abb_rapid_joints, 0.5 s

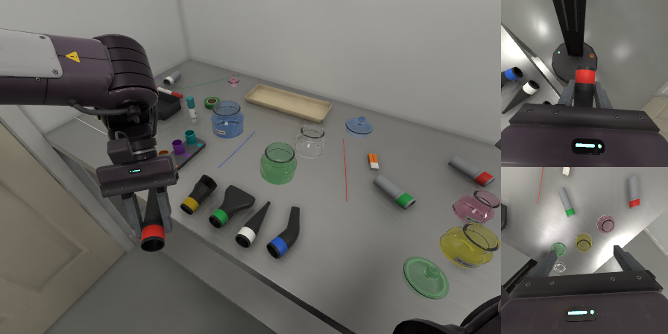R joints 160 -3 106 105 51 63 154, 301 -533 1126, 0 0 -100, 0 -100 0, 110. L joints 133 15 -130 100 -72 70 -22, 363 95 1000, -58 0 -82, -1 100 0, 35. Torso joints 653. Base. Camera 132 -21 1364, 66 -16 -73, -24 -97 0
T_ROB_R: MoveAbsJ [159.7,-2.9,105.6,104.7,50.8,63.3,154.3], vmax, fine, tool0;
T_ROB_R: g_MoveTo 110.0;
T_ROB_L: MoveAbsJ [133.0,15.0,-130.3,99.6,-72.1,70.4,-22.1], vmax, fine, tool0;
T_ROB_L: g_MoveTo 35.4;
Set_torso [653.3];
Set_base [0.0,0.0,0.0];

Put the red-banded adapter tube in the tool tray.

T_ROB_R: MoveAbsJ [158.7,4.8,105.5,100.5,50.9,58.5,150.2], vmax, fine, tool0;
T_ROB_R: g_MoveTo 71.9;
T_ROB_L: MoveAbsJ [129.7,17.1,-125.0,97.0,-72.3,66.8,-10.5], vmax, fine, tool0;
T_ROB_L: g_MoveTo 0.0;
Set_base [0.0,-0.2,0.0];
